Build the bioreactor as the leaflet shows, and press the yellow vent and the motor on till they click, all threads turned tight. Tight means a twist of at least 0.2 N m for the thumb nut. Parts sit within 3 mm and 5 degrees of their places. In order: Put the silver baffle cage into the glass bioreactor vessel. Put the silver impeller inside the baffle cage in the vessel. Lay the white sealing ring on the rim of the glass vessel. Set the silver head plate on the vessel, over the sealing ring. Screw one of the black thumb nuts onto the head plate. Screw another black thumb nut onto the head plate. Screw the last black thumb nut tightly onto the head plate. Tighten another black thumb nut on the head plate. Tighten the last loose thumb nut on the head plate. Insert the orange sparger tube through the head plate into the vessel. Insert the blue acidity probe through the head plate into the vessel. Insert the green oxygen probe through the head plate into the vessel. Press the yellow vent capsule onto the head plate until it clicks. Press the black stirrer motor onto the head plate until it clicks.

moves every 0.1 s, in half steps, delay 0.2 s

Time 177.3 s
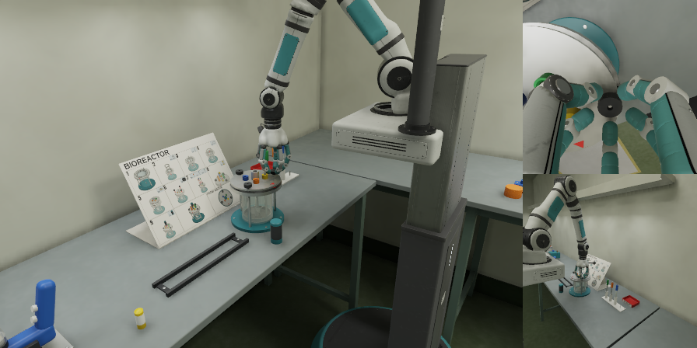C522 R507619562500600500587500451036t500474647i525492647m515521647r485521646l475492646e552466549

R502506500t500505500m497496500r503496500l504501500
R504504500500506500500t500505500i494502499m496495500r503496500l504501500
R504502500500540500500t500505500i494502499m496495500r503496500l504502500
R504500500500580500500t500503500i499500499m498497499r503496500l504502500
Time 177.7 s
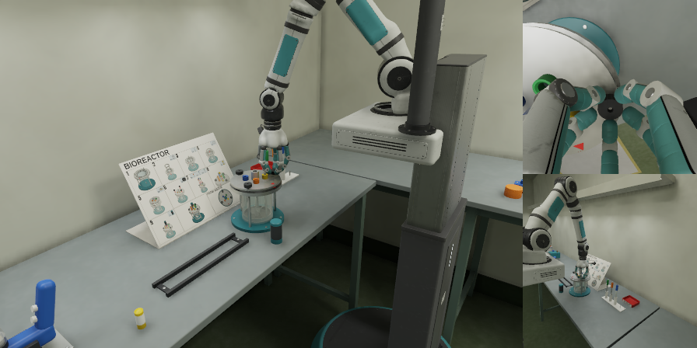C522 R507620562500600500587500451027t500479647i520494647m513517647r487518647l479493646e551466549

R504500500500598500500t500500499m499500499r500499500l502501500
R502500500500602500500t500507496i491504495m492492494r505492495l508502495
R502500500500602500500t500513493i483507491m487486490r509486490l516503491
R502498500502602500500t500514493i482508490m487485490r509485490l517503490
